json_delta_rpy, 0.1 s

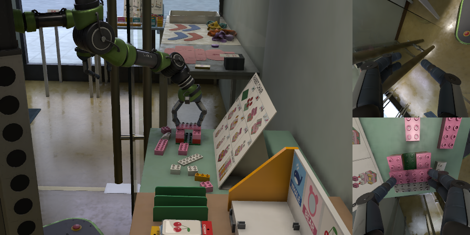R 502 -232 836, -1 0 -100, -78 63 1, 67, tips 0 -41 145, 12 43 147, -12 43 147. L 336 167 966, 52 -11 -85, -83 17 -53, 41, tips 0 29 145, 12 -28 147, -12 -28 147. Base. Camera -383 -1380 1436, 54 75 -37, 82 -58 2

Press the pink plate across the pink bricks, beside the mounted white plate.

{"right": {"position": {"x": 0.4, "y": -0.1, "z": -1.1}, "grip": 0.41}}
